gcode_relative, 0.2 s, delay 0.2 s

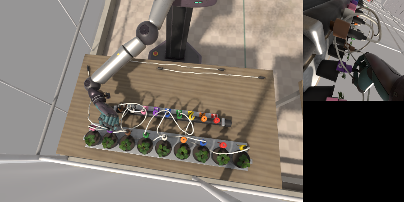R 785 -254 118, 97 -1 -25, 8 97 23, 0, tips 11 40 104, 18 59 107, 7 45 63, -10 43 56, -22 42 51. Base. Camera 865 16 909, -30 -11 -95, -15 99 -7

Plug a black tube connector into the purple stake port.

G91 G1 X0.6 Y-0.3 Z2.8 A-0.2 B0.1 C-0.1 S0.0
